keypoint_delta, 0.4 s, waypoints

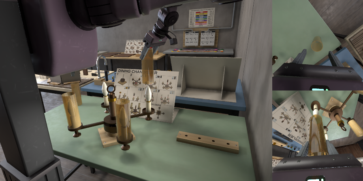R 44 137 885, -42 82 38, -69 -1 -73, 57. L -460 289 1255, 0 100 0, -31 0 95, 77. Base. Camera 1308, -2 33 94, 100 5 0

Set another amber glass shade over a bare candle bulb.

R502603497493500496502499506 L500500500 B500500500
